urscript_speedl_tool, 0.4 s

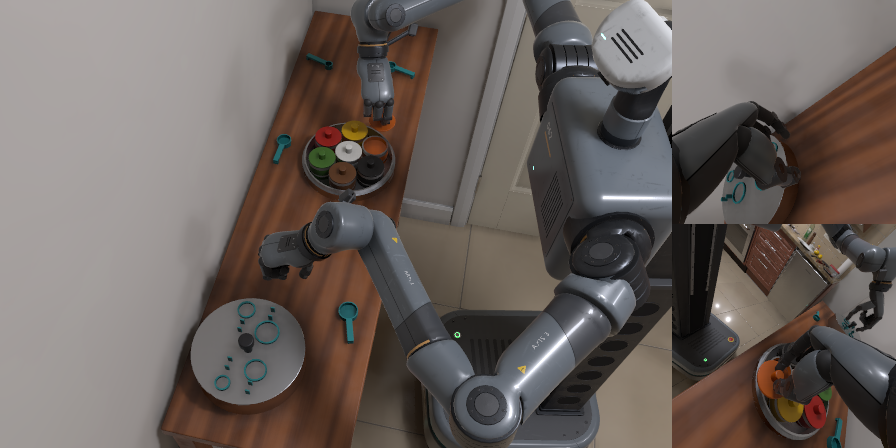R 100 1114 1036, 0 100 1, 8 1 -100, 2, tips 16 33 123, 24 58 124, 6 45 64, -13 42 57. L -89 1090 633, 0 100 -1, 99 0 -17, 29, tips 17 -15 124, 26 -77 125, 6 -43 75, -13 -40 66. Base. Camera 1209, 0 83 56, 100 0 0

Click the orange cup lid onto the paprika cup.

speedl(in_tool([-0.041, 0.084, 0.019, -0.02, -0.01, -0.19]), a=5) # right
rq_move(255) # right
set_thumb([0.000, 0.000, 0.000]) # right
set_index([0.000, 0.000, 0.000]) # right
set_middle([0.000, 0.000, 0.000]) # right
set_ring([0.000, 0.000, 0.000]) # right
speedl(in_tool([-0.207, -0.070, -0.004, -0.01, 0.00, -0.22]), a=5) # left
rq_move(178) # left
set_thumb([0.000, 0.000, 0.000]) # left
set_index([0.000, 0.000, 0.000]) # left
set_middle([0.000, 0.000, 0.000]) # left
set_ring([0.000, 0.000, 0.000]) # left
set_base([0.000, 0.000, 0.000])
